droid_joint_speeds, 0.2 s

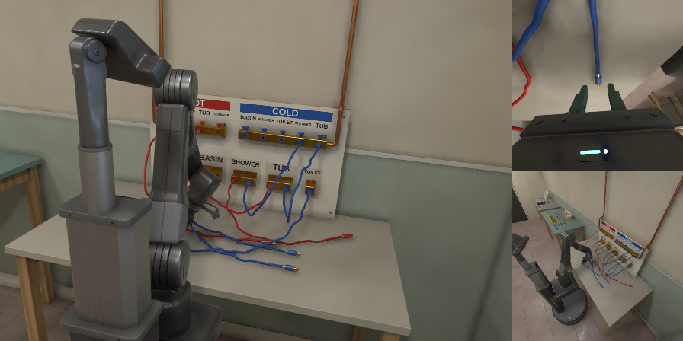R joints -11 28 108 37 55 -122, 372 122 866, -16 47 -87, -95 -31 0, 36. Torso joints 397. Base. Camera -701 -380 1531, 92 19 -34, 23 -97 6

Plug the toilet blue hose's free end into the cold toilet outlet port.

[-0.04, 0.05, 0.02, 0.05, -0.08, -0.01, 0.67, 0.000, 0.000, 0.000, 0.00]
